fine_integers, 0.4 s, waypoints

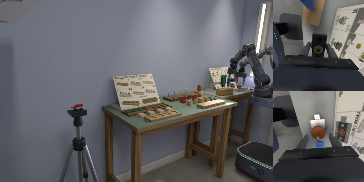R 439 -90 99, 0 0 -100, 100 0 0, 72. L 438 91 147, 0 0 -100, 100 1 0, 56. Base. Camera -902 2296 548, 81 -54 -23, -55 -84 2
43911,-9043,9924,22165,22218,-27,7221,43767,9066,14736,-22057,-22353,-61,5560,0,0,0

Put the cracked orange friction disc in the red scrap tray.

43819,-9081,7653,22008,22406,36,7221,43796,9051,14841,-21988,-22481,66,4476,14,-14,3
